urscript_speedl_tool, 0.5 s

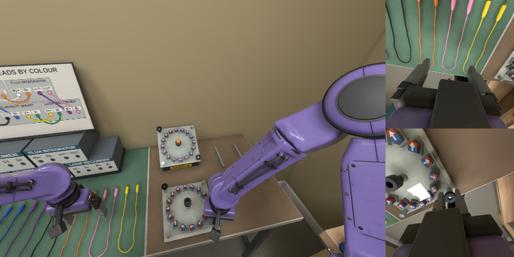R 84 601 223, 0 100 0, 99 0 -11, 26. L -347 532 209, 0 100 0, 98 0 20, 94. Base. Camera 654, 0 62 79, 100 0 0

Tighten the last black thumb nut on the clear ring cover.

speedl(in_tool([-0.001, 0.000, 0.000, 0.00, 0.00, 1.96]), a=5) # right
rq_move(255) # right
speedl(in_tool([0.000, 0.000, 0.000, 0.00, 0.00, 0.00]), a=5) # left
rq_move(0) # left
set_base([0.000, 0.000, 0.000])
